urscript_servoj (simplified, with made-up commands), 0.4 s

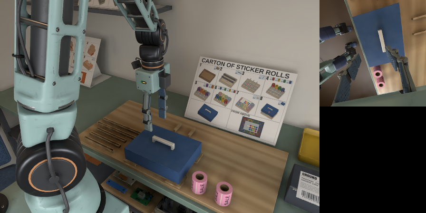R joints 30 12 39 125 -11 46 -75, 394 38 224, 1 -1 -100, 100 3 1, 70. Torso joints 380. Base. Camera -111 -341 664, 69 49 -53, 57 -82 -3
servoj([0.5187, 0.2015, 0.6824, 2.1881, -0.1880, 0.7993, -1.3143])
rq_move(126)
set_torso([0.380])
set_base([0.000, 0.000, 0.0000])

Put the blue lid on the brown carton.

halt
